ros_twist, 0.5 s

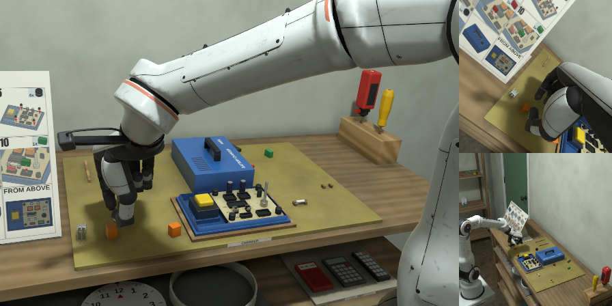R 549 166 870, -1 -1 -100, 100 -7 -1, 9, tips 25 45 155, 25 89 157, 9 62 105, -14 57 94, -30 55 84. Base. Camera -108 389 1310, 75 -52 -41, -53 -84 9

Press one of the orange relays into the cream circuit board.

twist: {linear: {x: -0.001, y: 0.002, z: -0.003}, angular: {x: 0.00, y: 0.00, z: 0.00}}
gripper: {position: 0.009}
thumb: {thumb_x: 0.000, thumb_y: 0.000, thumb_z: 0.000}
index: {index_x: 0.000, index_y: 0.000, index_z: 0.000}
middle: {middle_x: 0.000, middle_y: 0.000, middle_z: 0.000}
ring: {ring_x: 0.000, ring_y: 0.000, ring_z: 0.000}
little: {little_x: 0.000, little_y: 0.000, little_z: 0.000}
cmd_vel: {linear: {x: 0.000, y: 0.000}, angular: {z: 0.000}}
